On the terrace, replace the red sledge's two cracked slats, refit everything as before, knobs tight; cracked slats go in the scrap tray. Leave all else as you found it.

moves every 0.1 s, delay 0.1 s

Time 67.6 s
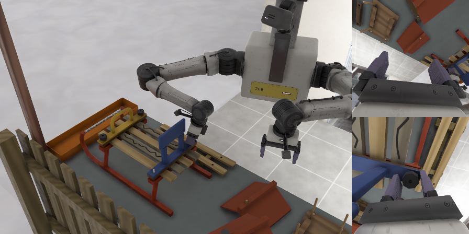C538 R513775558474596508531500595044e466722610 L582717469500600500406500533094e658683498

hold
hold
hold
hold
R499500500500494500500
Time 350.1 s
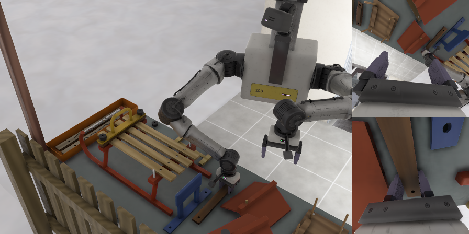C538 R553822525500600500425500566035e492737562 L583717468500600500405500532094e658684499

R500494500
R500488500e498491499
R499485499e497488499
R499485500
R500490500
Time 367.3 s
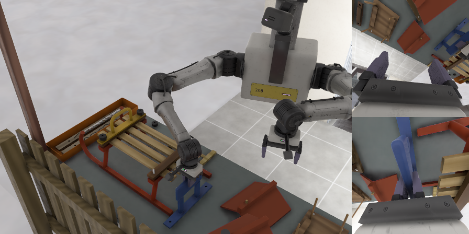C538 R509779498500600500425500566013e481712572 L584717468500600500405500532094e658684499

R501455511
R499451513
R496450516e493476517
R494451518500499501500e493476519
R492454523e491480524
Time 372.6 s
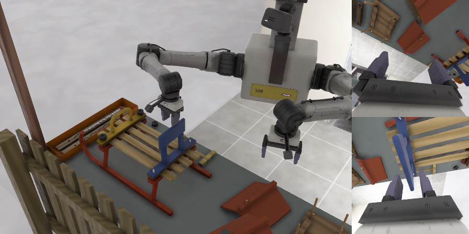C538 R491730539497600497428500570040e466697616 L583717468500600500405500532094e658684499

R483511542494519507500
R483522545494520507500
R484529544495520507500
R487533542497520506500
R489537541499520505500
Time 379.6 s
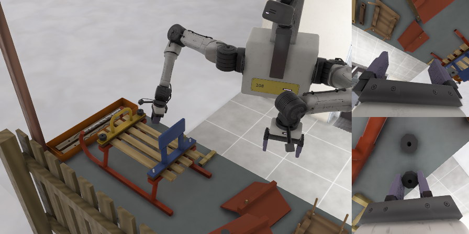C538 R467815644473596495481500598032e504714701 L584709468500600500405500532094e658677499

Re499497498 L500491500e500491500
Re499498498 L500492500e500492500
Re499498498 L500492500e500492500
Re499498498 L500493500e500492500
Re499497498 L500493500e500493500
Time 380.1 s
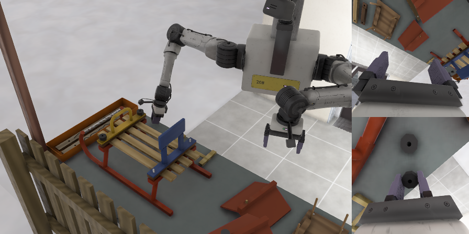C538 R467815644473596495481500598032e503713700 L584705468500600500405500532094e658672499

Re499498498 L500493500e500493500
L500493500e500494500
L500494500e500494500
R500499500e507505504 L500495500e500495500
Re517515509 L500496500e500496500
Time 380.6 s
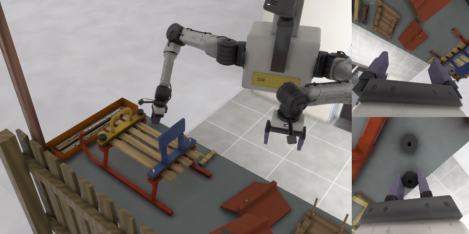C538 R467815644473596495480500598032e502712699 L584702468500600500405500532094e658669499

Re517516508 L500497500e500497500
Re512511505 L500497500e500497500
hold
hold
hold
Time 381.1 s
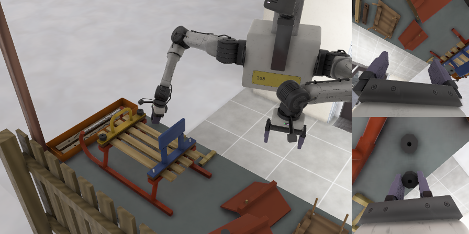C538 R467815644473596495481500598032e509718702 L583700468500600500405500532094e658667499

R501495496500499500500e501499501
R502489491500497500500e499496500
R505479482500495500500e494492497
R507471473500493500500e490486497
R509466465500491500500e486487493
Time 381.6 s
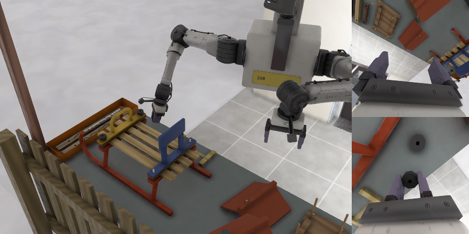C538 R468808639473596493475500597032e508716702 L583700468500600500405500532094e658667499

R513466461500490500500e484490490 L500499500
R518470458500490500500e482494488
R522474457500489499500e479498483
R524476456500489499500e475499478
R524476457501489498500e468492470
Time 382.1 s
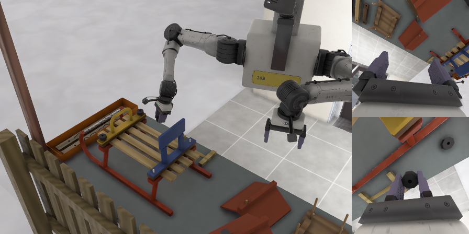C538 R477792617475596489458500591032e499712696 L583700469500600500405500532094e658667499

R522478455501488498500e458480457
R519480453502488497500e454474447
R519482450502488497500e458480442
R521482451501489497500e468491446
R524482454500490499500e475497448
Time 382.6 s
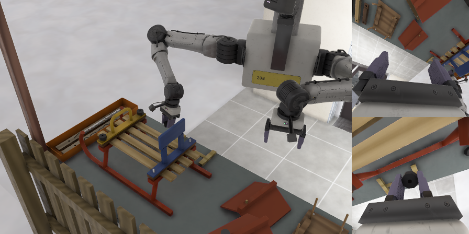C538 R487781592482597487440500580032e478703674 L583700468500600500405500532094e658667499

R526480457500491500500e479498449
R528478458499491500500
R530478460499492501500
R533478464498493502500
R534478467497493502500
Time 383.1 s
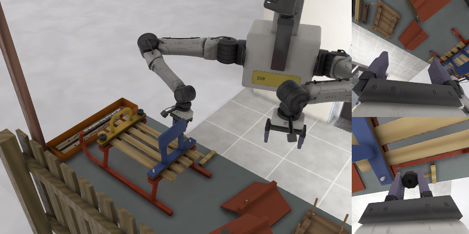C538 R502770570484597483428500569032e467701646 L583700469500600500405500532094e658667499

R528481474498495502500
R521486481498496501500e498491463
R512492489
R505497496
R501500500500500500500
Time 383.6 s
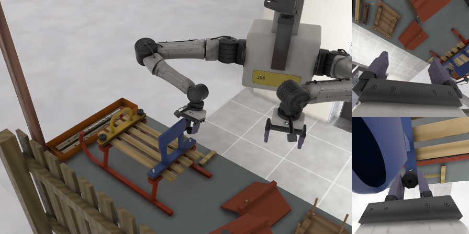C538 R513763559483596479423500564032e464697624 L583700468500600500405500532094e658666499

R500500500
hold
hold
hold
R500505500
R499510499500500501500
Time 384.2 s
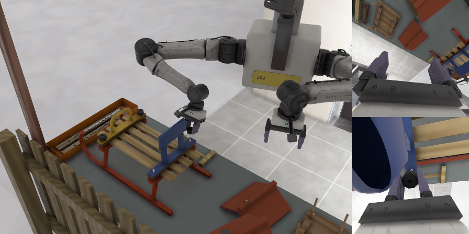C538 R513763559483596479423500564032e464697624 L583700469500600500405500532094e658666499

R499516499
R500519499
R500516500
R500511500
R500508500
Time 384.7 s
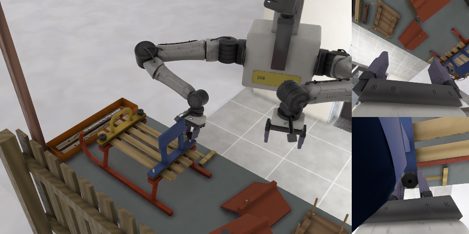C538 R513770559482596479423500564032e464700621 L583700468500600500405500532094e658666499

R500507500
R500506500
R500505500
R500503500
hold
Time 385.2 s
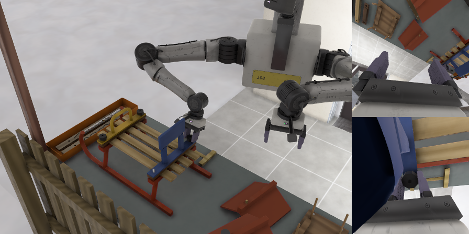C538 R513774559482596479423500564032e464701620 L583700469500600500405500532094e658666499

hold
R500501499500523500500
R500501499500545500500e504502471
R500501499500555500500
R500501498499557500500
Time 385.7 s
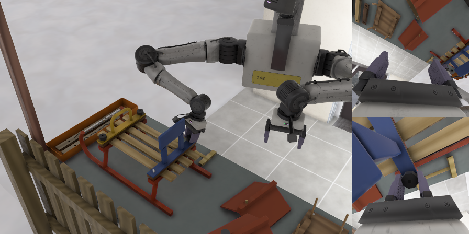C538 R513774559475596488455500589032e465702615 L583700468500600500405500532094e658667499

R500501498499557500500
R500501498499553500512e503503484
R500501498499534500500
hold
R500501499499502500500
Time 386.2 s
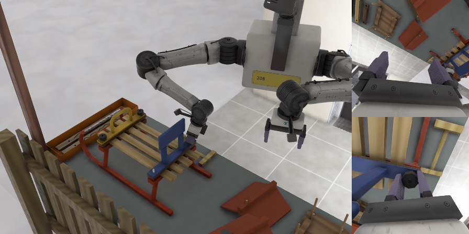C538 R513774558474596510533500594032e467704605 L583700469500600500405500532094e658667499

hold
R500500500500500500500
R500500500500497500500
R500500500500478500500
R500500501500458500500
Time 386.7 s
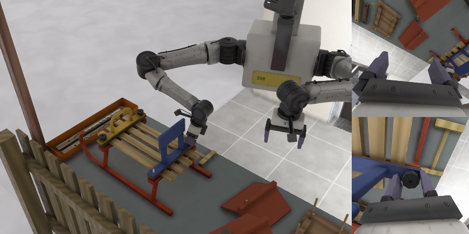C538 R513775558473596508529500596044e467704605 L583700468500600500405500532094e658667499

R500500502500448500500e497496517
R500500501500447500500
R499499500500446500500
R499500501500446500500e496494530
R500500501500446500500
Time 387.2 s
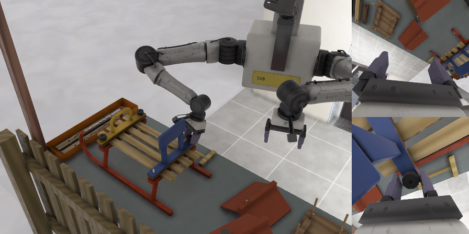C538 R513774558478596483440500580044e465702615 L583700468500600500405500532094e658667499

R500500500500446501500
R499500500500447501500
R499500500501448500500
R499500500501449500500
R499500499500451500479e499495512
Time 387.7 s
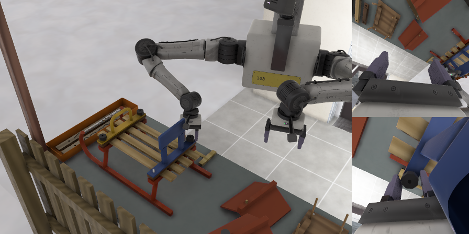C538 R512775559501596473400500497044e464701630 L583700469500600500405500532094e658667499

R499500500499465500500
R500499500499484500500
hold
R500500500
hold
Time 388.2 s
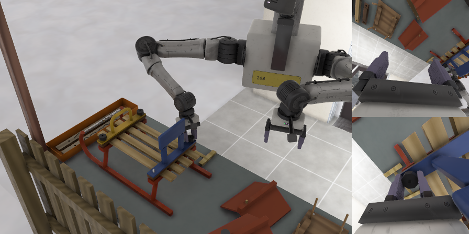C538 R512774559512596475410500457032e465699633 L584700469500600500405500532094e658667499

hold
R500500500500515500500
R500500500500535500500e500511497 Le500500500
R500500500500548500500
R500500500500551500500
R500500499500552500500
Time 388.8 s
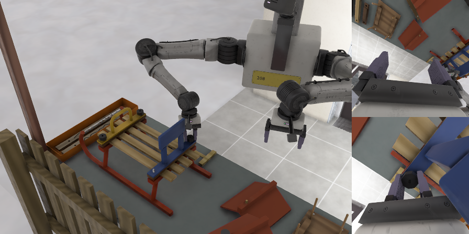C538 R512774559500596472400500498032e465702632 L584700469500600500405500532094e658667499

R501500499500553500500
R501500499500554500500
R501500499500554500500
R500500499500554500500
R500500498500554500500
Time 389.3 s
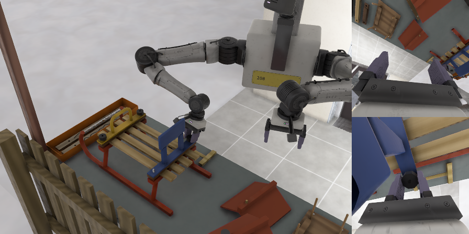C538 R513775559477596484441500581032e465706618 L583700469500600500405500532094e658667499

R500500498500554500500
R500500498499554500500e504503480
R500500498499542500512
R500500498500522500500
hold
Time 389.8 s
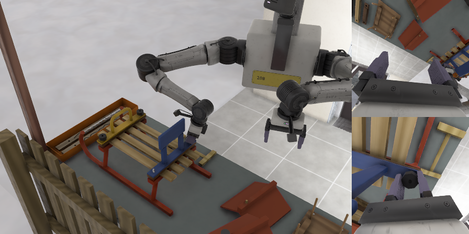C538 R513775558473596508529500596032e466709608 L583700469500600500405500532094e658667499

hold
hold
hold
R500500501500488500500
R500500501500467500500
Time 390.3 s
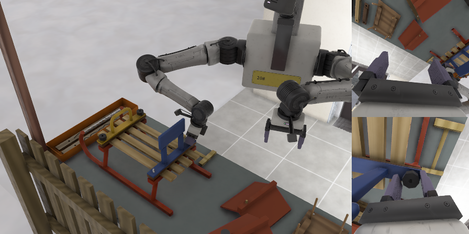C538 R513775558474596510534500594044e467709607 L583700469500600500405500532094e658667499

R500500501500452500500
R500500501500447500500
R500500501500446500500
R500500501500446500500e496491527
R499500501501446500500
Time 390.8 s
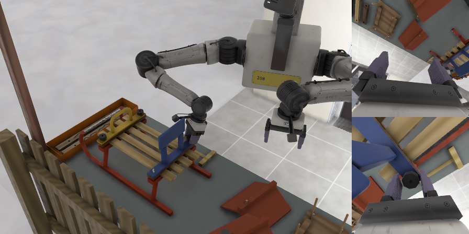C538 R513775558475596488457500590044e465708616 L583700468500600500405500532094e658667499

R499500500501446500500
R499500500500446500500
R499500500500447500500
R499500501500449500500
R499500500500450500500
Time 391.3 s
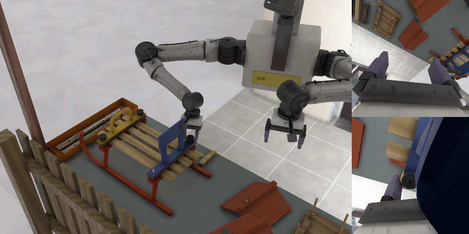C538 R512775559496596473401500515044e465704630 L583700469500600500405500532094e658667499

R500500500500456500500
R500499499500474500500
hold
R500500500
hold
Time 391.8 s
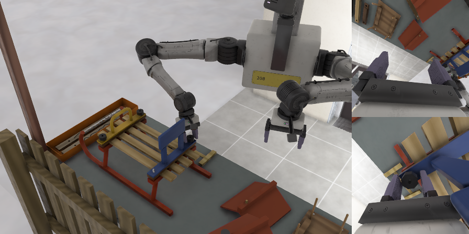C538 R512774558512596475410500457044e465703635 L583700468500600500405500532094e658667499

R500500500500500500479
R500500500
hold
hold
hold
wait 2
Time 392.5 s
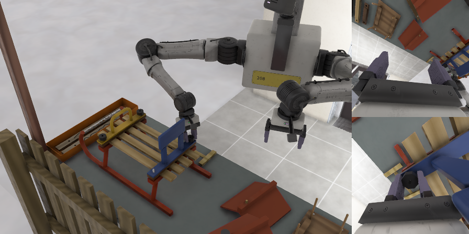C538 R512775559512596475410500457032e465703635 L584700469500600500405500532094e658667499

hold
R499500500500506501500
R500500500500524501500e499498494
R500500500500540500500
R500500500500548500500
R501500500500551500500
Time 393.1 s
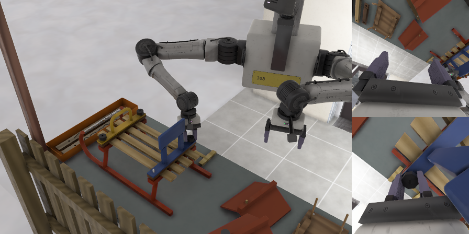C538 R512775559504596473401500487032e465703633 L583700468500600500405500532094e658667499

R501500500500553500500
R501500500500554500500
R501500499500554500500
R501500499500554500500
R501500499500554500500
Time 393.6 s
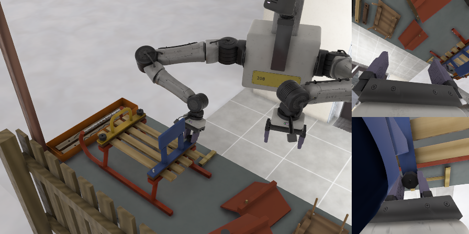C538 R512775559480596481432500573032e465706621 L583700469500600500405500532094e658667499

R501500499500555500500
R501500498500554500500
R501500498500551500512e504503481
R501500498500535500500
hold
